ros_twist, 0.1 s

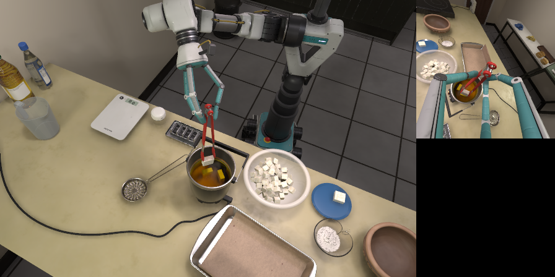R 727 -347 396, 66 37 -65, 49 -87 0, 11, tips 0 -26 198, 4 2 198, -4 3 199. Base. Camera 1233 -253 1040, -57 -9 -82, -20 98 3

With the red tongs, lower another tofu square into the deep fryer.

twist: {linear: {x: 0.000, y: 0.000, z: 0.000}, angular: {x: 0.00, y: 0.00, z: 0.00}}
gripper: {position: 0.025}
thumb: {thumb_x: 0.000, thumb_y: 0.000, thumb_z: 0.000}
index: {index_x: 0.000, index_y: 0.000, index_z: 0.000}
middle: {middle_x: 0.000, middle_y: 0.000, middle_z: 0.000}
cmd_vel: {linear: {x: 0.000, y: 0.000}, angular: {z: 0.00}}
